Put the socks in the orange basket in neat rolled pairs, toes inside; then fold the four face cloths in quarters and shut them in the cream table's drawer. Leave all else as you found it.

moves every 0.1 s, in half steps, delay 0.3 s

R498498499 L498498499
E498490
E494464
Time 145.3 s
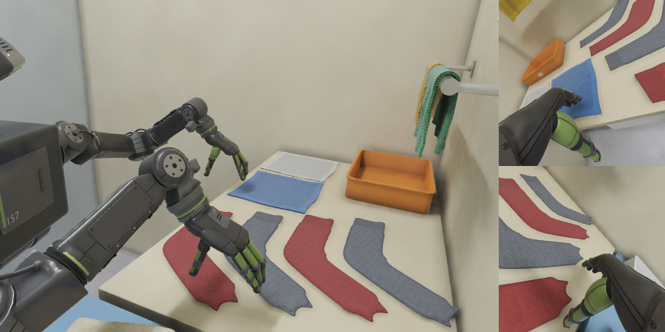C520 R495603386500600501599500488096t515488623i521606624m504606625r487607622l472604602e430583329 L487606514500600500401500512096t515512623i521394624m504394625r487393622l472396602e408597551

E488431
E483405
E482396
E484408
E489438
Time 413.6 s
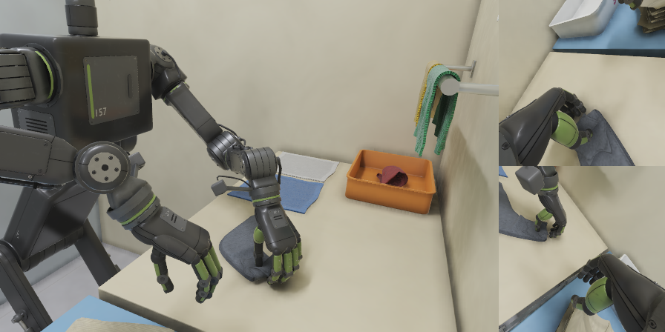C520 R480593365500600500600500506034t515522624i521571625m504571626r488572621l473573609e388522335 L516616407491599513445484582034t515478624i521429625m504429625r487428622l473427609e488578493

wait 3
L496496506494500496500t500496500i500503500m500503500r500504500l500503500
L494494511488500492500t500495500i500504500m500505500r500505500l500505500
L493494514485500491500t500495500i500504500m500505500r500505500
L494492511483500490500t500496500i500504500m500505500r500505500l500505500
L491494510482500488500t500496500i500504500m500505500r500505500l500505500
L492494512481500486500t500496500i500504500m500505500r500505500l500505500
L494496511478500485500t500496500i500505500m500505500r500506500l500505500
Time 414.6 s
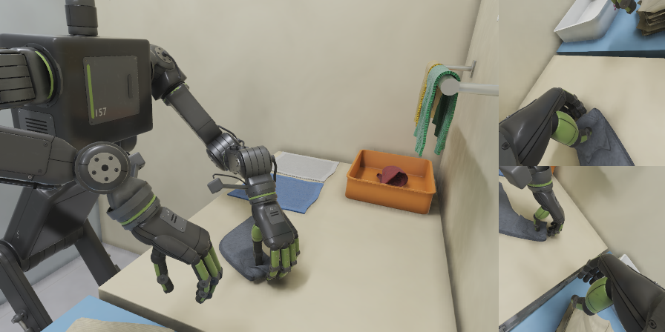C520 R480593365500600500600500506034t515522624i521571625m504571626r488572621l473573609e388522335 L515616408496600506445492583026t515474624i521432625m504433625r487433622l472431609e487581498

L494496511476500484500t500496500i500505500m500505500r500506500l500505500
L494498511479500487500t500496500i500505500m500505500r500506500l500506500
L495498509485500491500t500495500i500505500m500505500r500506500l500506500
Lt500495500i500505500m500505500r500506500l500506500
L499498503t500495500i500506500m500506500r500506500l500506500
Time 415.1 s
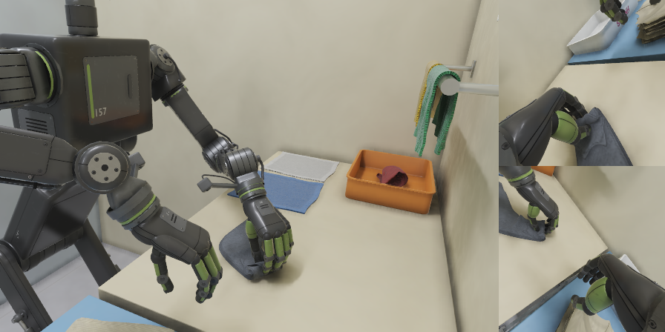C520 R480593365500600500600500506034t515522624i521571625m504571626r488572621l473573609e388522335 L513615410510598485446518582012t515467624i521440625m504442625r487443622l472440609e481589511

Lt500494500i500507500m500506500r500506500l501506500
Lt500492499i500508499m500507499
Lt500496499i500509498
Lt501487496i499509497m501505497
Lt501480494i499511496m501506497
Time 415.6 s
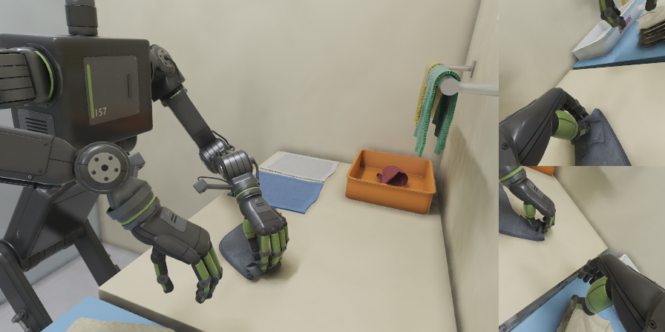C520 R480593365500600500600500506034t515522624i521571625m504571626r488572621l473573609e388522335 L513615410512597481447523581004t515465626i521444627m504448627r487451622l472449610e480589512

L499498503497500499500t502474491i498513495m501507496
L499494503495500498500
L498492505491502495500m501508496
L497486508484502489500e492504527
L494484511481502486500
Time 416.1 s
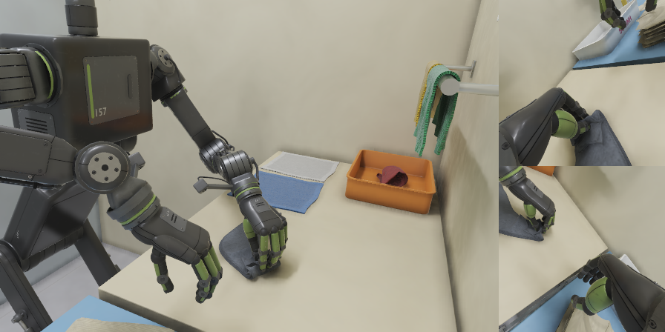C520 R480593365500600500600500506034t515522624i521571625m504571626r488572621l473573609e388522335 L513614410513597479447524581001t515463626i520446627m504449627r487453622l473451609e479590513

L493482514478504485500
L494482516477506488500
L493482518477508488500
L491482519479512487500
L489482525480512489500
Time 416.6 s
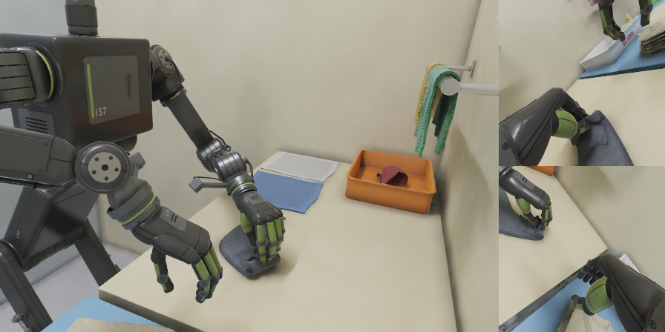C520 R480593365500600500600500506034t515522624i521571625m504571626r488572621l473573609e388522335 L513611412521591465452541578001t515463626i520446627m504449627r487453622l473451609e476591520

L490484526481512491500
L493488523486510493500
L494492516491506495500
L497494508495504498500
hold
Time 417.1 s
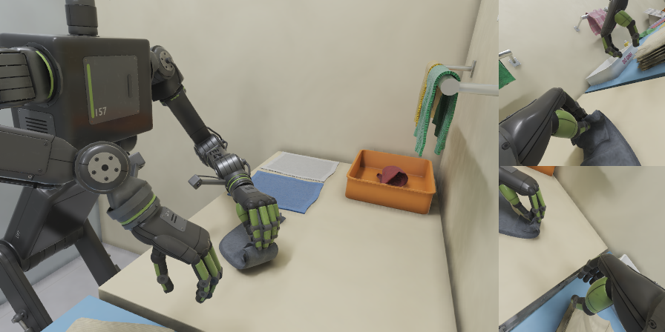C520 R480593365500600500600500506034t515522624i521571625m504571626r488572621l473573609e388522335 L510606417525580446466560572001t515463626i520445627m504449627r487453622l473451609e473591534

L499498503
hold
hold
hold
hold
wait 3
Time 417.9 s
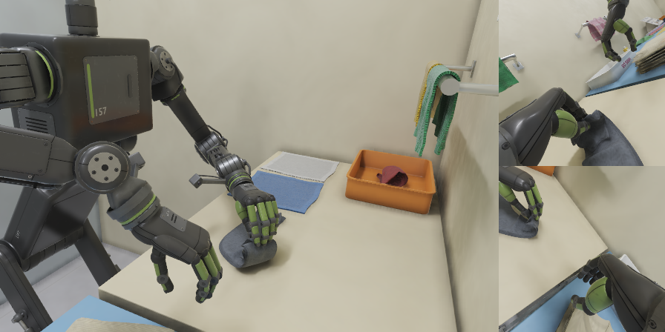C520 R480593365500600500600500506034t515522624i521571625m504571626r488572621l473573609e388522335 L510605418525579444467562572001t515463626i520445627m504448627r487453622l473451609e473590536

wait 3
L499498507497502499500
L495496513494504496500
L492498521489508496500
L490498528487512495500
L489500531487512495500
L488500532487512495500
L488506532490514498500
L489512531495514498500
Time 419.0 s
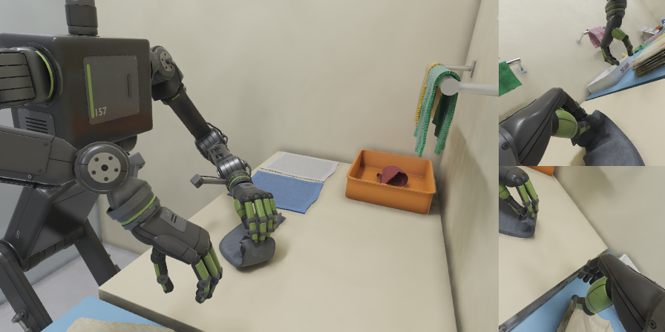C520 R480593365500600500600500506034t515522624i521571625m504571626r488572621l473573609e388522335 L509605421524574437473567569001t515463626i520445627m504448627r487453622l473451609e473588542

L493516523496510500500
L496518515496508500500
L498522510497506499500
L500526504500504500500
L501522502
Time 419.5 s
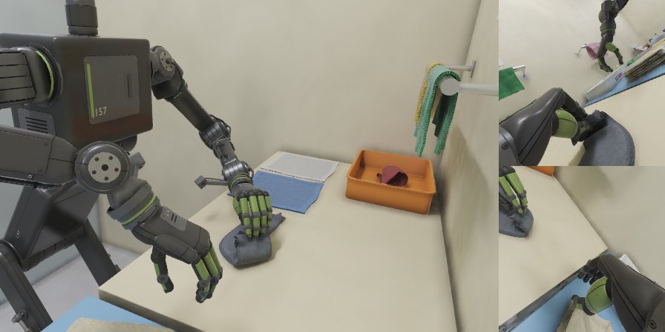C520 R480593365500600500600500506034t515522624i521571625m504571626r488572621l473573609e388522335 L506607428518568429483573566001t515463626i520445627m504449627r487453622l473451609e475582550

L498514501500502500500
L499506503
hold
hold
hold
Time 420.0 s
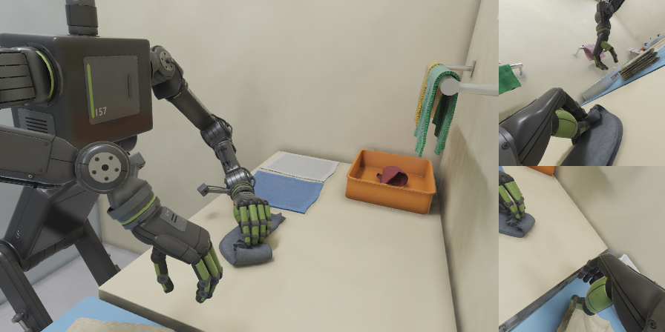C520 R480593365500600500600500506034t515522624i521571625m504571626r488572621l473573609e388522335 L506614429516568428485574566001t515463626i520445627m504449627r487453622l473451609e476581550

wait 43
L498500505
L497502508
L496504511
L498502510
L498500505
hold
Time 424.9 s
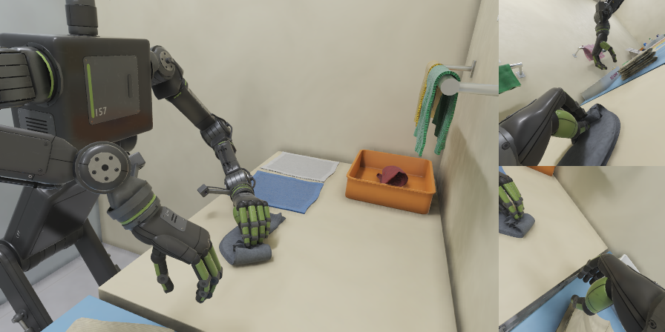C520 R480593365500600500600500506034t515522624i521571625m504571626r488572621l473573609e388522335 L505614431515568428485573566001t515463626i520445627m504449627r487453622l473451609e475581551

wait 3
L498494501t502478492r500499500l499500500
L500490500t501487495i501507497m500502497r500494500l499495500
L500490500t500500498i501495500m500491499r500488500l498485501
L500492500t500508499i501491499m500487500r500485500l500484501
L500492500t500509499i500491498m500489499l501490500
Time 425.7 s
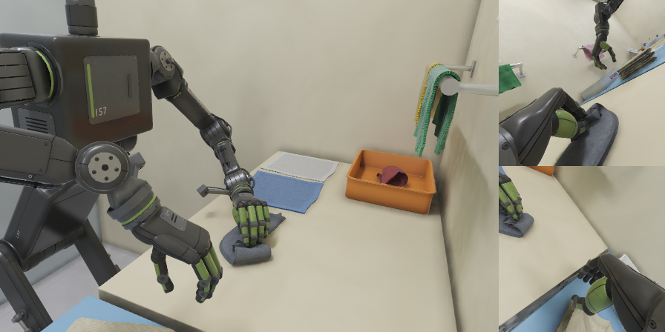C520 R480593365500600500600500506034t515522624i521571625m504571626r488572621l473573609e388522335 L505614431516568428485574566001t515463626i520445627m504448627r487452622l472450609e475581551

Lt500508500m500495499r500493500l501495499
L498496501t500503500i500498500
hold
L496498506502500499500t500499500
L495498513504500500500
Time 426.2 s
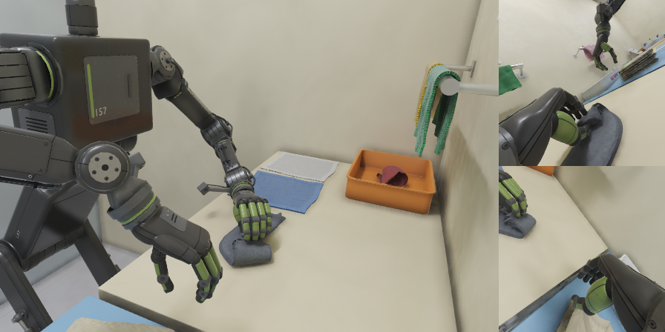C520 R480593365500600500600500506034t515522624i521571625m504571626r488572621l473573609e388522335 L505613431516568428485573566021t515471624i521435625m504435625r487436622l472434610e476581551

L494496522505500502500
L493494529510500502500
L495490524517500504500
L497482512524502505500
L497472503531502506500
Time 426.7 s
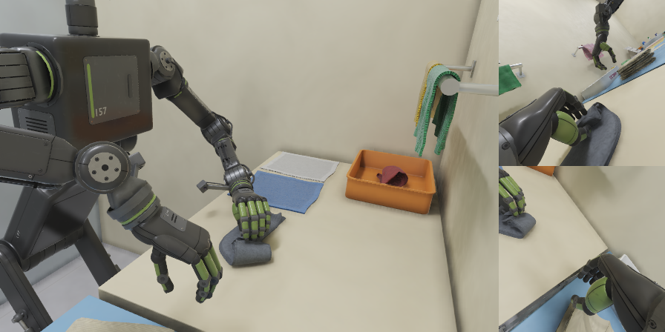C520 R480593365500600500600500506034t515522624i521571625m504571626r488572621l473573609e388522335 L505612434515570431484571569020t515471624i521435626m504435625r487435622l472433609e476578555

L496466502534500507500
L497466499534498509500
L499472498536498508500
L500476491536498508500
L503482486534496509500
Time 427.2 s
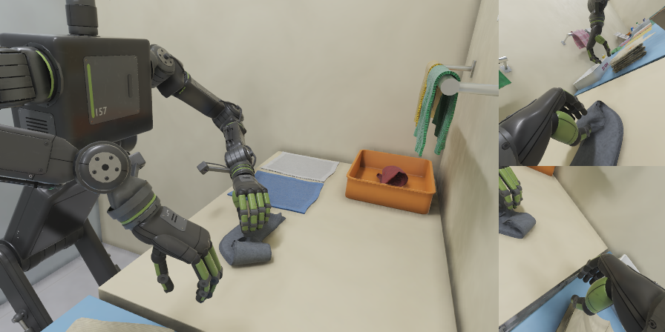C520 R480593365500600500600500506034t515522624i521571625m504571626r488572621l473573609e388522335 L504607437511586451481551584020t515471624i521435626m504435625r487435622l472433609e490564554

L505484476534494509500
L509486470534494509500
L512488462534494509500
L512488458534494509500e537468405
L512490458532494508500e529468407
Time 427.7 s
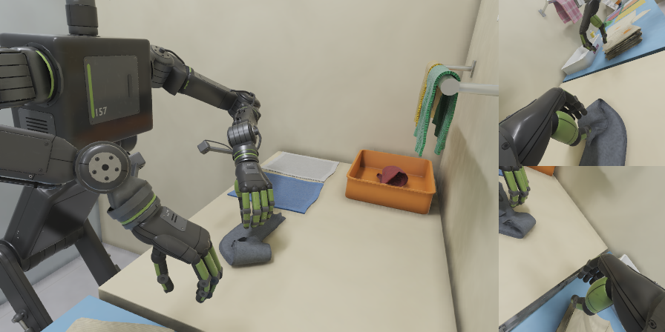C520 R480593365500600500600500506034t515522624i521571625m504571626r488572621l473573609e388522335 L505602433504598481474519595020t515471624i521435626m504435625r487435622l472433609e502555539

L512492462527496506500
L508496473518498505500
L504496483511498504500
L502498495
hold
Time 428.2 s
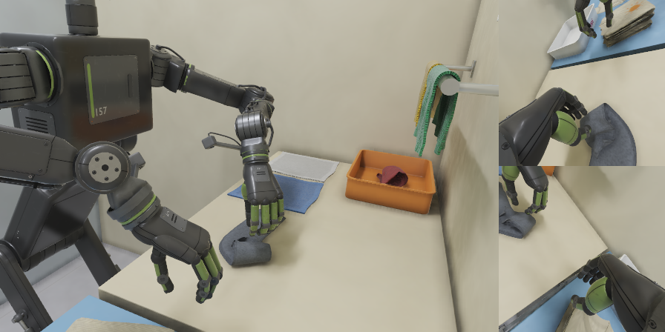C520 R480593365500600500600500506034t515522624i521571625m504571626r488572621l473573609e388522335 L508601423497599510469490595020t515470624i521435626m504435625r487435622l472433609e509548517

hold
hold
L497504497t500507500i500494500m500494500r500494500l500494500
L494512492502500499500t500509500i500491500m500491500r500491500l500491500
L490522487
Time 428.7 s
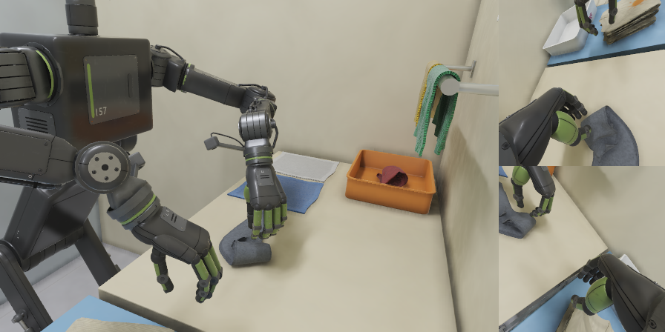C520 R480593365500600500600500506034t515522624i521571625m504571626r488572621l473573609e388522335 L509601422495599513469486594020t515470624i521435626m504435625r487435622l472433609e509548515

L488530483503500501500
L489534485503500501500
L493532490503500501500
L497534497
L498534501
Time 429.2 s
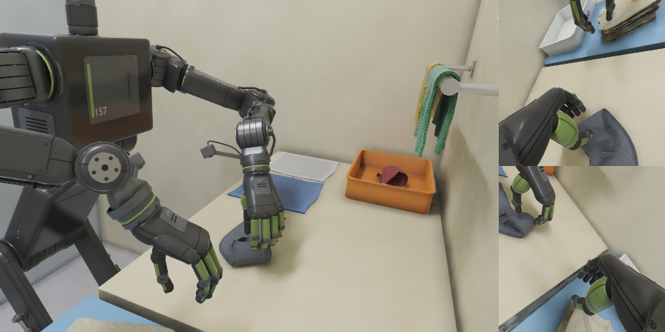C520 R480593365500600500600500506034t515522624i521571625m504571626r488572621l473573609e388522335 L507606418495599515469484594037t515479624i521427626m504427625r487426622l472424609e508551510

L498528501500500500500
L498520501
L499510503
hold
hold
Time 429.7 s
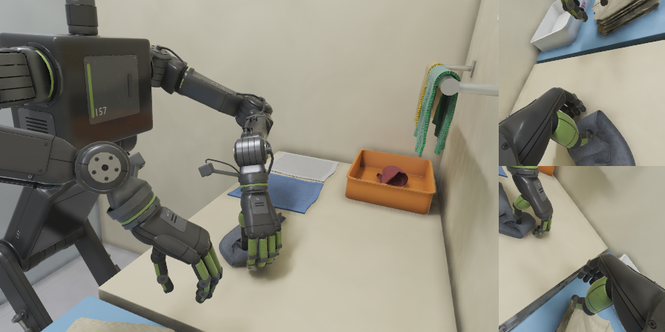C520 R480593365500600500600500506034t515522624i521571625m504571626r488572621l473573609e388522335 L507615417494599516469483594038t515479624i521427626m504427625r487426622l472424609e506555508

hold
L498496510488500497500t499498501i500503500m500502500r500503500l500502500
L496492515477500493500t499495500i500506500m500505500r500506500l500505500
L496492517476500491500t500495500r500506500
L497494512482500493500t500495500i500506500m500505500r500506500l501505500e496508537
L496496511485500496500t500496500i500506500m500505500r500506500l501505500e496508530
